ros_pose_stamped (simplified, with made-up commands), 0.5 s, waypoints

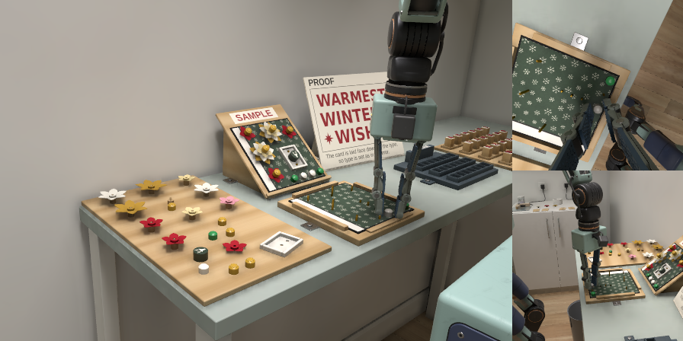R 383 -293 36, 0 0 -100, -83 -55 0, 22. Base. Camera 1 422 363, 66 -67 -34, -70 -71 4
pose: {position: {x: 0.3833, y: -0.2926, z: 0.0364}, orientation: {x: 0.881, y: -0.472, z: -0.001, w: 0.001}}
gripper: {position: 0.0216}
base: {forward: 0.0000, left: 0.0000, turn_left: 0.000}

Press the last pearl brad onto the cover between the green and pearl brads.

pose: {position: {x: 0.3868, y: -0.2709, z: 0.0638}, orientation: {x: 0.881, y: -0.472, z: -0.001, w: 0.000}}
gripper: {position: 0.0221}
base: {forward: -0.0001, left: 0.0000, turn_left: 0.000}
